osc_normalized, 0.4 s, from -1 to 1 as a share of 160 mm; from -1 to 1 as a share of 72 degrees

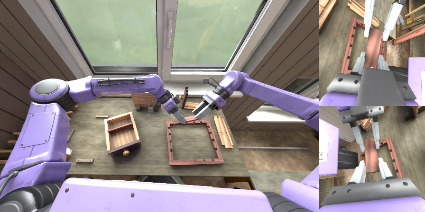R 410 -161 155, -41 63 -66, 87 3 -50, 39. L 398 -90 138, -35 -66 -67, -87 -4 50, 39. Base. Head 3 53. Camera 125 4 584, 61 3 -79, 6 -100 0

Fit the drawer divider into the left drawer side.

[0.001, 0.000, 0.004, 0.000, 0.000, 0.000, 0.39, 0.000, 0.000, 0.000, 0.000, 0.000, 0.000, -0.19, 0.000, 0.000, 0.000, 0.000, 0.000]
